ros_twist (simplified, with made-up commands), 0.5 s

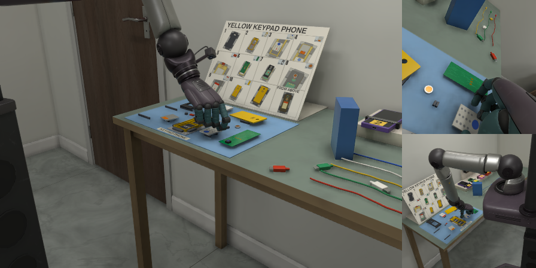R 403 -208 12, 6 -3 -100, -40 -92 0, 25, tips 16 19 106, 17 74 107, 6 44 74, -10 40 66, -21 39 60. Base. Camera -418 -607 366, 82 43 -37, 46 -89 -2

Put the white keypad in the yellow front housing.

twist: {linear: {x: 0.000, y: 0.000, z: -0.009}, angular: {x: 0.00, y: 0.00, z: 0.00}}
gripper: {position: 0.023}
thumb: {thumb_x: 0.001, thumb_y: 0.005, thumb_z: 0.000}
index: {index_x: 0.000, index_y: -0.005, index_z: 0.001}
middle: {middle_x: 0.000, middle_y: 0.000, middle_z: 0.000}
ring: {ring_x: 0.000, ring_y: 0.000, ring_z: 0.000}
little: {little_x: 0.000, little_y: 0.000, little_z: 0.000}
cmd_vel: {linear: {x: 0.000, y: 0.000}, angular: {z: 0.000}}
